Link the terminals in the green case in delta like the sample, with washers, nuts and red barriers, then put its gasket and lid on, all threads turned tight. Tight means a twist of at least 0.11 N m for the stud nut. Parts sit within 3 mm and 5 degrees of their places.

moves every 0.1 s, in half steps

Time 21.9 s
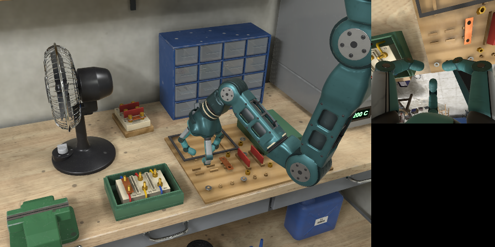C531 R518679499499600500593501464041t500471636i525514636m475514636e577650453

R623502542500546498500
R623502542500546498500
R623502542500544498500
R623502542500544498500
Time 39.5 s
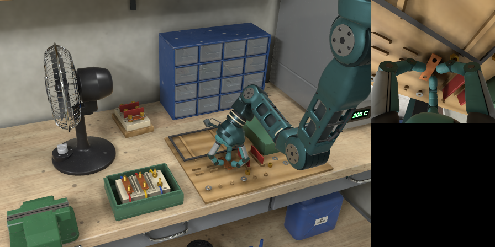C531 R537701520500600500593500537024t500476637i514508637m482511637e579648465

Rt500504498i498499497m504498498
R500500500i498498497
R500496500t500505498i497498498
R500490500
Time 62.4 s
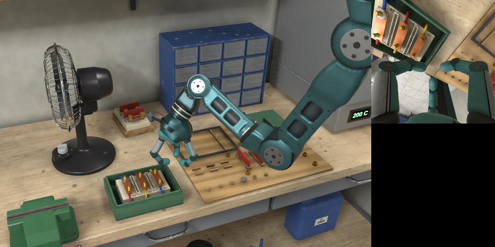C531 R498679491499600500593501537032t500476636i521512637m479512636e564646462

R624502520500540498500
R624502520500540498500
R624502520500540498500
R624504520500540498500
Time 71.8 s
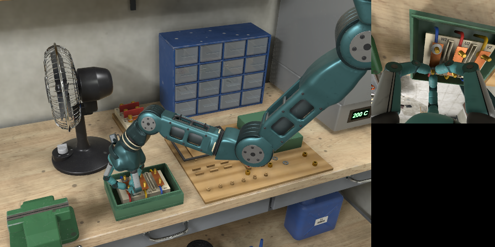C531 R463691474500600500600500502014t500484636i512507637m486508636e544638457

hold
hold
Rt500502499i496498497m504497496
Rt500501500i499499499m502499499
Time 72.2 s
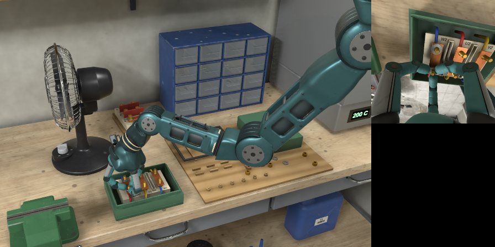C531 R463691474500600500600500502014t500484636i512507637m486508636e544638457

Rt500499500i501500500m499500500
Rt500498500i501501500m499501500
Rt500497500i502501500m498501500
Rt500494500i507504500m494503500
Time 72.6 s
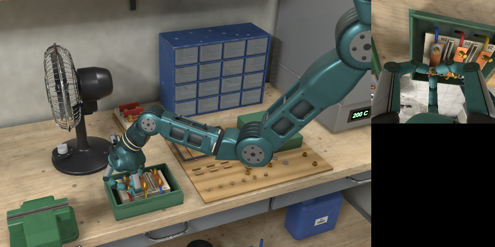C531 R463691474500600500600500502018t500482636i514508637m485509636e544638457

hold
hold
hold
hold
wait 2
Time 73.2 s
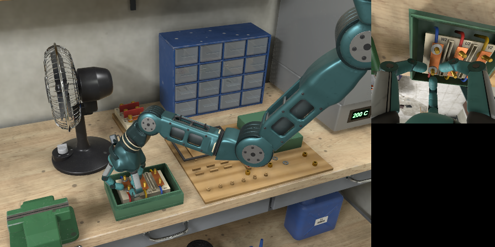C531 R463691474500600500600500502029t500477636i520511637m480511636e544638457

R500484500t500498500i501501500m499501500
R504468503500502500500
R519448518500510500500
R542440538500520500500
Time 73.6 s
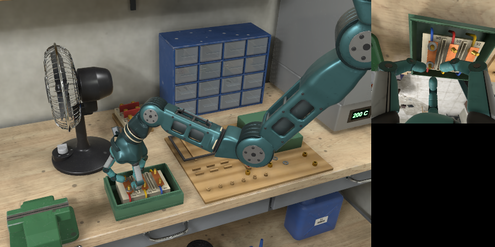C531 R465683476499600500600501497032t500476636i521512637m479512636e544639457

R568454561500528500500
R590478577500532498500
R601496583498532498500
R603500581500530498500
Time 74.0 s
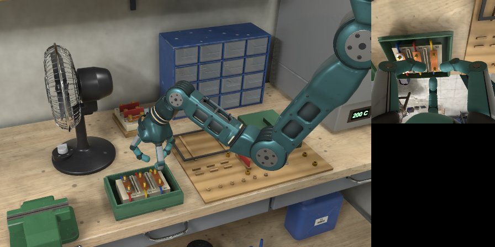C531 R483679492499600499597500475032t500476636i521512637m479512636e555643460

R604502577500528498500
R605500573500524498500
R610500568500520498500
R613500563500516498500
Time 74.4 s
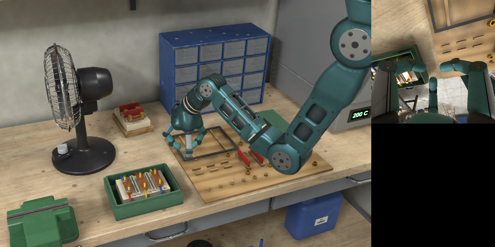C531 R506679506500600500592500460032t500476636i521512637m479512636e567647461

R616502557500510498500
R617502553500506500500
R620500546500500500500
R623500538502496498500
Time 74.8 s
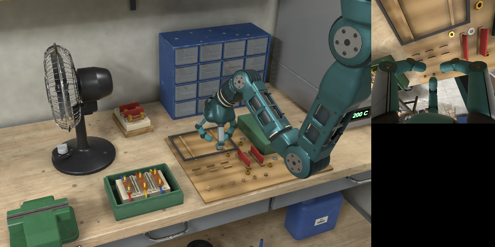C531 R530679517499600500590501457032t500476636i521512637m479512636e577649459

R625500530500490498500
R625500526500486498500
R626500522500482498500
R629502517500480498500
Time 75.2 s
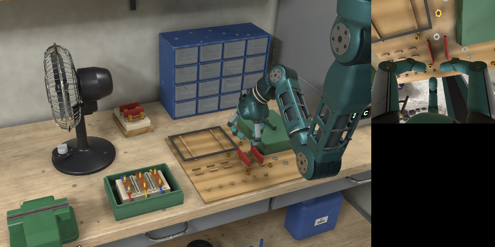C531 R556679521499600500594501467032t500476636i521512637m479512636e584650457

R630504513500476498500
R626508510500474498500
R610528509498474498500
R586550505498474498500
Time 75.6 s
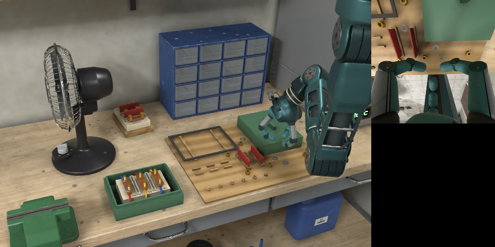C531 R580683523499600500599501484032t500476636i521512637m479512636e589650459

R554562503498478498500
R526560503500482498500
R508546501
R502530500500496498500
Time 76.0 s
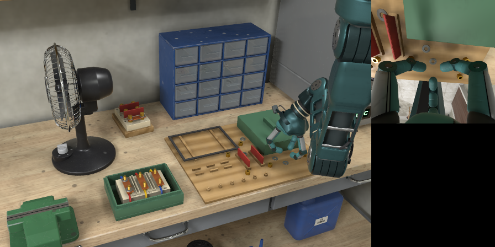C531 R585694523500600500600500495032t500476636i521512637m479512636e591650459

hold
R500504500
hold
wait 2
R498504498
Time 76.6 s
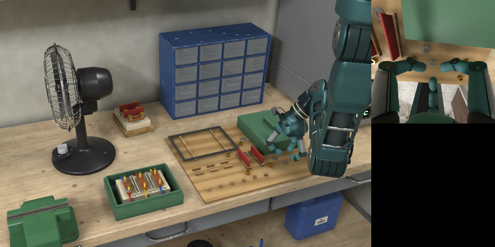C531 R586695523500600500600500495032t500476636i521512637m479512636e590650459

R498510498
R498514500
R500514500
R500516500
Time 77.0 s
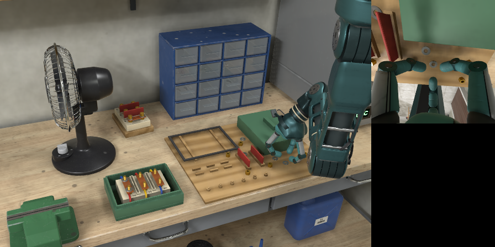C531 R585697523500600500600500495032t500476636i521512637m479512636e590650459

R500520500
R500520500
R500520500
R500518500
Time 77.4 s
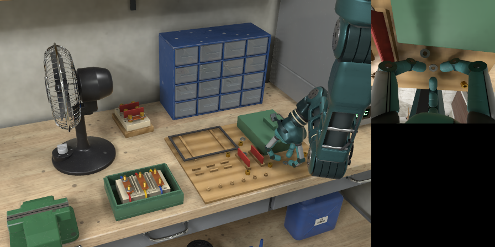C531 R585701523500600500600500495032t500476636i521512637m479512636e590650458

R500518500
hold
R500504500
hold
Rt500506500i496498500m504498500
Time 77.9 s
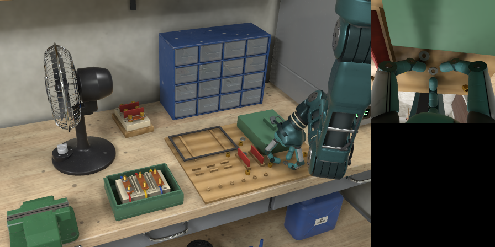C531 R585703523500600500600500495032t500476636i521512636m479512636e590650458

hold
Ri496498500m504498500
Rt500503500i496498500m504498500
Rt500503500i496498500m504498500
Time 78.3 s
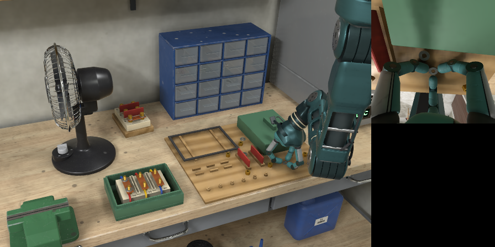C531 R585703523500600500600500495021t500482636i516509636m484509636e590650458

Rt500503500i496498500m504498500
Rt500503500i496498500m504498500
Rt500504500i496498500m504498500
Rt500499500i499500500m501500500
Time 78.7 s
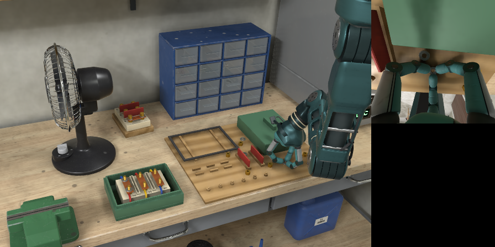C531 R585703523500600500600500495014t500485637i513508637m487508637e590650458

Rt500501498i497498497m503498497
Rt500503497i495497496m505497496
hold
R500498500
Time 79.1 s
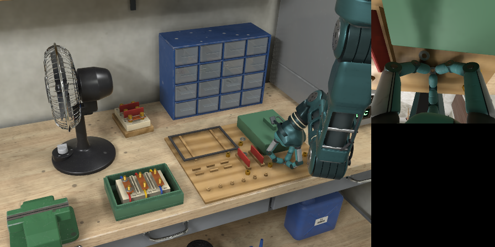C531 R585703523500600500600500495014t500484636i513507636m487507636e590650458

R500494500
R500486500
R500480500
R500480502
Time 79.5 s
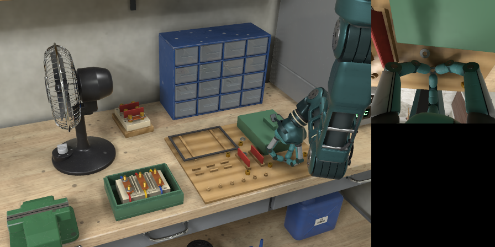C531 R585700523500600500600500495014t500484636i513507636m487507636e590650458

R500484500
R500488500
hold
hold
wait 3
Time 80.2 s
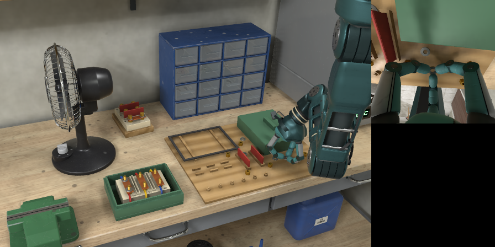C531 R585699523500600500600500495014t500484636i513507636m487507636e590650458

R498484500500504500500
R496466499500508500500
R487436496500516500500
R471416491500522500500
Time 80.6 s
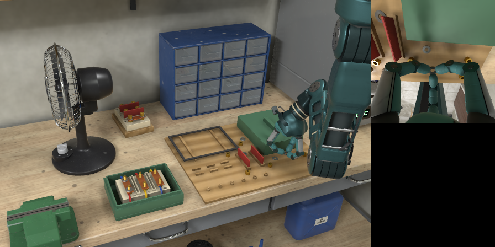C531 R584692523500600500599500489014t500484636i513507636m487507636e590650458

R440420481500524500500
R409440474500522500500
R386468466500518500500
R379488462500514502500
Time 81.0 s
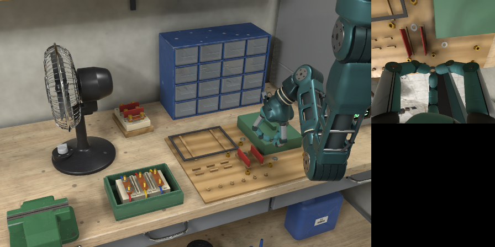C531 R568679518501600500597499474014t500484636i513507636m487507636e587651455

R377500462500508502500
R378500464500502502500
R376500464500492502500
R376500464500484502500
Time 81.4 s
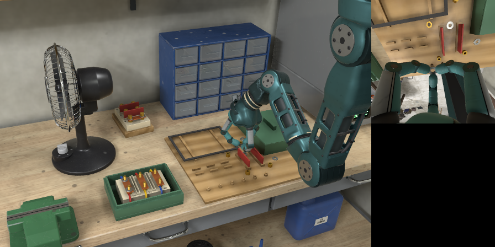C531 R543679511501600500596499473014t500484636i513507636m487507636e584651452

R376502464500474502500
R376502466500466502500
R376502464500458502500
R378500464500450500500
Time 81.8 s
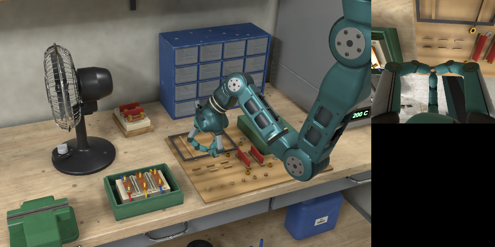C531 R517679503500600500600500494014t500484636i513507636m487507636e575649458

R378500466500442500500
R380500467500434502500
R386500468500432502500
R394500469500432502500
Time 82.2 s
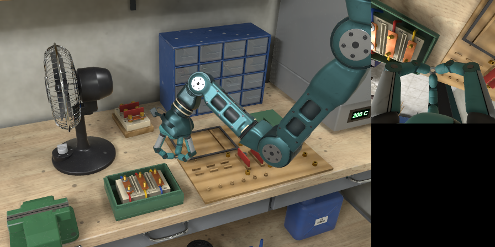C531 R493679496501600501593499537014t500484636i513507636m487507636e559644466

R401502472498436502500
R411504476498440502500
R429508479500450502500
R444512484500458502500
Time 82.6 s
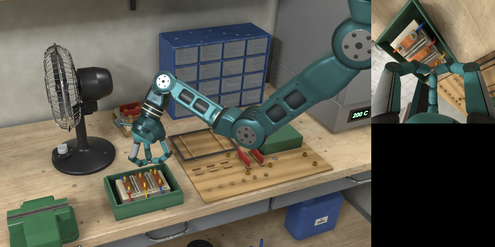C531 R475680491501600500569499572014t500484636i513507636m487507636e543634471

R463518489500468502500i496496497m504496497
R479520494500476502500i496496497m504496497
R491520496500486502500i496496497m504496497
R496516499i496496497m504496497
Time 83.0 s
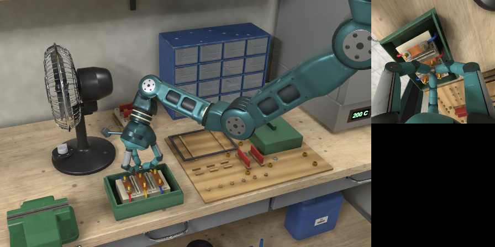C531 R469684489500600500555500583014t500484636i513507636m487507636e537629472

R500512500500498500500i496496497m504496497
R500508500i496496497m504496497
R500504500i496496497m504496497
Ri496496497m504496497
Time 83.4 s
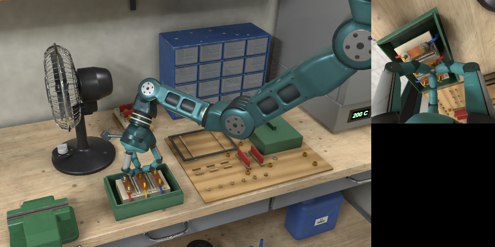C531 R469686489500600500554500584014t500484636i513507636m487507636e537629472

Ri496496497m504496497
Ri496496497m504496497
Ri496496497m504496497
Ri496496497m504496497
Ri496496497m504496497
Ri496496497m504496497
Ri496496497m504496497
Ri496496497m504496497
Ri496496497m504496497
R500504500i496496497m504496497
R500508500i496496497m504496497
R500512500i496496497m504496497
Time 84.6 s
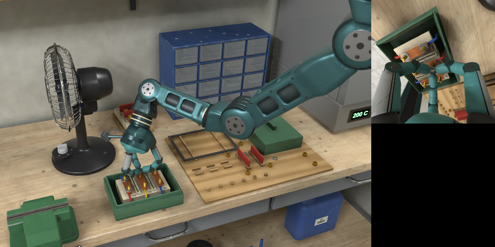C531 R469687489500600500554500584014t500484636i513507636m487507636e537629472

R500510500i496496497m504496497
R500510500i496496497m504496497
R500508500i496496497m504496497
R500506500i496496497m504496497
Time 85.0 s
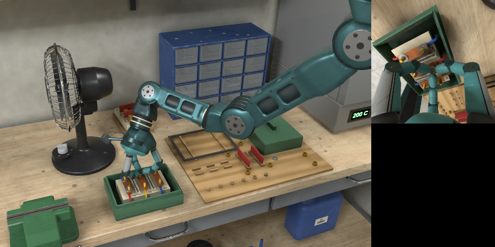C531 R469689489500600500554500584014t500484636i513507636m487508636e537629472

Ri496496497m504496497
Ri496496497m504496497
Ri496496497m504496497
Ri496496497m504496497
R500504500i496496497m504496497
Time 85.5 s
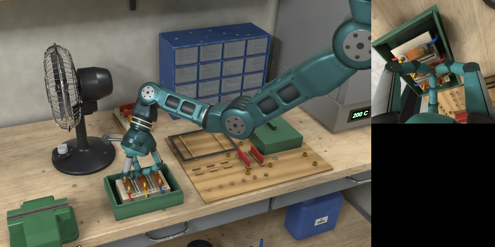C531 R469689489500600500554500584014t500484636i513507636m487508636e537629472

R500508500i496496497m504496497
R500510500i496496497m504496497
R500510500i496496497m504496497
Ri496496497m504496497
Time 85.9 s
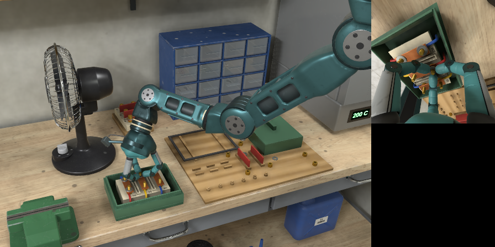C531 R469691489500600500554500584014t500484636i513507636m487508636e537629472

Ri496496497m504496497
Ri496496497m504496497
Ri496496497m504496497
Rt500503499i497497498m503497498
Rt500501499i499499499m501499499
Rt500499500i501500500m499500500
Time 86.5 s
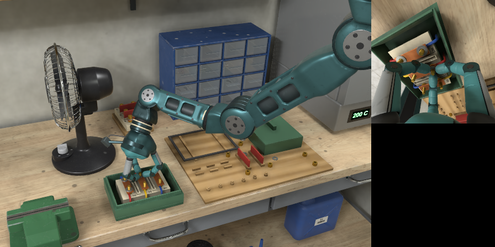C531 R469691489500600500554500584014t500484636i513507636m487508636e537629472

Rt500498500i501501500m499501500
Rt500497500i502501500m498501500
Rt500495500i505503500m495503500
Rt500495500i506503500m494503500
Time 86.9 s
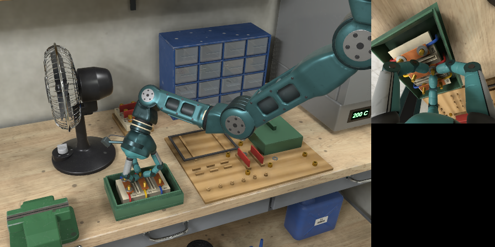C531 R469691489500600500554500584020t500481636i515509636m485509636e537629472

hold
hold
hold
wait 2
R500492500
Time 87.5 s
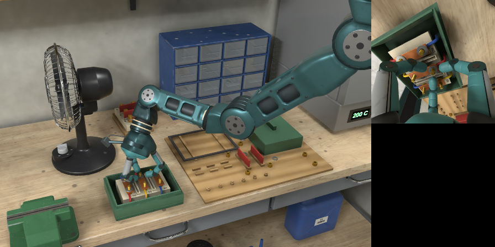C531 R469691489500600500554500584029t500477636i519511636m480511636e537629472

R500480500
R500464500
R500452500
R500452500
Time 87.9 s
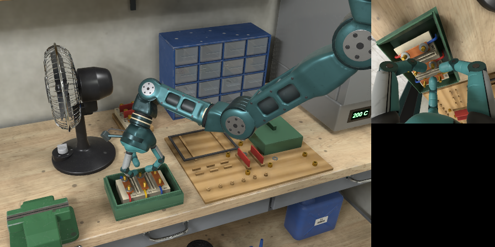C531 R469685489500600500554500584029t500477636i519511636m480511636e537629472

R500458500
R500472500
R500482500
R500492500
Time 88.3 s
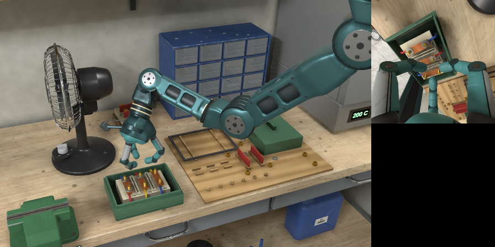C531 R469678489500600500554500584029t500477636i519511636m480511636e536628472

hold
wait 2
Rt500506504i496498503m504498503
Rt500525509i497498516m503499516
Rt500541506i499499523m500500523
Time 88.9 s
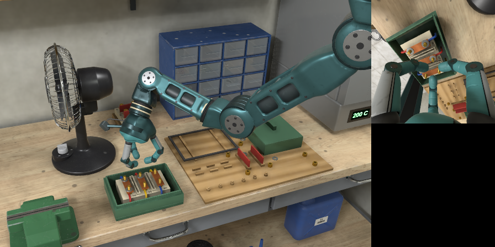C531 R469678489500600500554500584021t500486642i518510643m482511643e536628472

Rt500548494i501501519m503498519
Ri496498508
Rt500516492
Rt500506495
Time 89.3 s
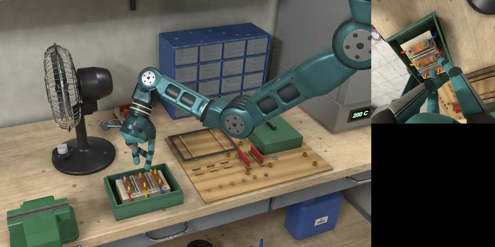C531 R469678489500600500554500584031t500532638i518510661m483510662e536628472

Rt500499500i496498497m506497496
Rt500489507i495497485m505497485
Rt500473516i498499466m504498466
Rt500473514i503502458m494504458
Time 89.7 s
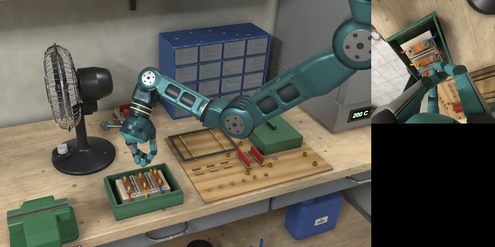C531 R469678489500600500554500584010t500522644i508505645m493504645e536628472

Ri508504471m490506468
Rt500482510i503502481
Rt500490505i503502493m497502495
Rt500494502i502501496m499501498
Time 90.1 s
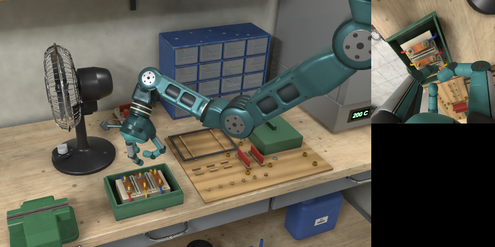C531 R469678489500600500554500584011t500505651i516509614m483510614e536628472

R502500500
R513500508500506500500m500500498
R529500517500514500500t500499500
R557500536500526500500
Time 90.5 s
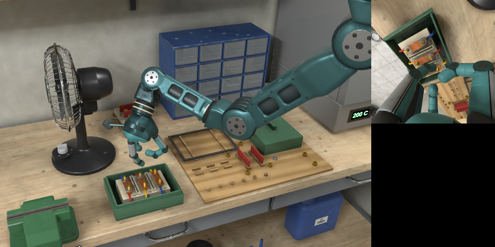C531 R472678491500600500558500581009t500500653i517510612m483510613e539630473

R582500551500536500500
R601500562500542500500
R608500566500542500500
R610500568500536500500
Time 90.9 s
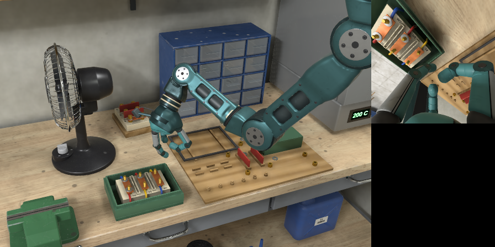C531 R491678502499600500578500563010t500500653i517510612m483510613e553639473

R610500568500532498500
R610500568500526498500
R609500570500520498500
R609500570500512498500
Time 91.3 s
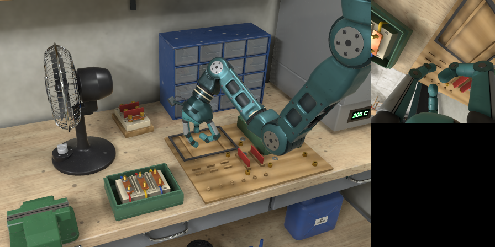C531 R513678516499600500588500547010t500500653i517510612m483510613e566643475

R608504568
R601512562
R586524554
R560538537500498498500
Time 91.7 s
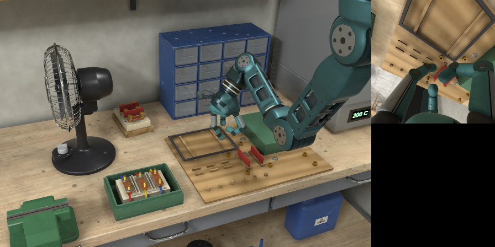C531 R534680529500600500590500545010t500500653i517510612m483510613e574643479

R533548520
R513542508500498500500
R504528503
R500514500
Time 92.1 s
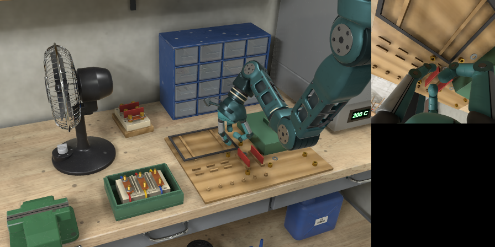C531 R539688532500600500589501546010t500500653i517510612m483510613e576643479

hold
hold
hold
hold
R498506500
